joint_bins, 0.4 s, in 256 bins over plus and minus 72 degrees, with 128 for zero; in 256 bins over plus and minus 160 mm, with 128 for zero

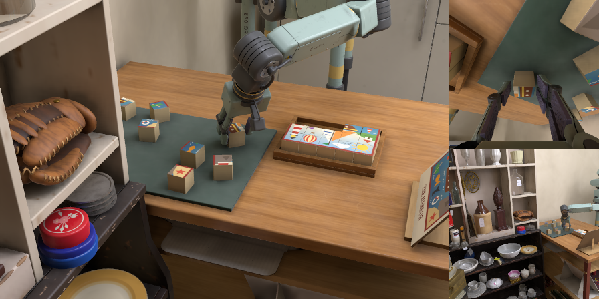R joints -52 102 93 82 51 99 -71, 710 30 47, -38 -30 -88, 63 -78 0, 48. Torso joints 579. Base. Camera 1742 383 657, -80 -30 -52, -34 94 -1

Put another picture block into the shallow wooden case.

119 141 123 161 155 108 106 102 129 128 128 128
